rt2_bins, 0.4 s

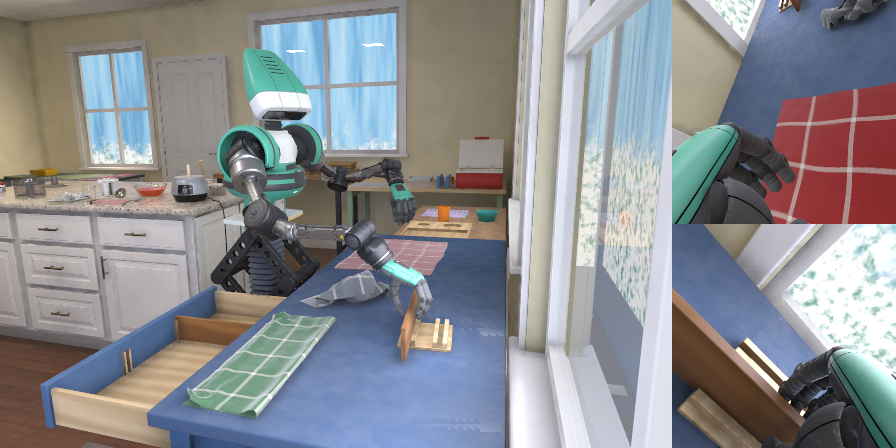R 608 -511 882, 8 -8 -99, 98 20 7, 22, tips 15 29 124, 21 66 125, 4 65 125, -12 65 121, -28 66 109. L 428 202 959, 0 1 -100, -57 82 1, 32, tips 15 -23 124, 21 -70 125, 4 -70 125, -13 -71 122, -28 -73 110. Base. Camera 813 -1618 1329, -32 92 -20, 95 32 -3

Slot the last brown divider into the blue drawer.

0 128 128 128 128 128 128 223 128 131 128 128 126 128 128 124 128 128 124 128 128 123 128 128 128 128 128 128 128 168 128 128 128 128 128 128 128 128 128 128 128 128 128 128 128 128 128 128
